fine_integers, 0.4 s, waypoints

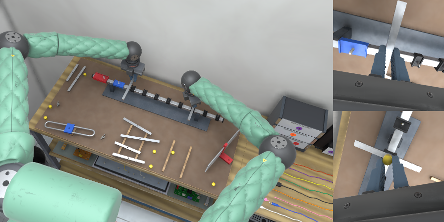R 868 15 161, 15 -15 -98, -70 -71 0, 15. L 839 353 151, 0 0 -100, 18 -98 0, 11. Camera 48 -202 1455, 47 21 -86, 50 -86 7
86762,1478,16052,28173,-11603,3018,1477,83866,35256,15126,31260,2860,-3,1093

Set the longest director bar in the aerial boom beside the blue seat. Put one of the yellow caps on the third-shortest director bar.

86789,1331,15949,28171,-11602,3010,0,83881,35275,15115,31257,2878,-15,0
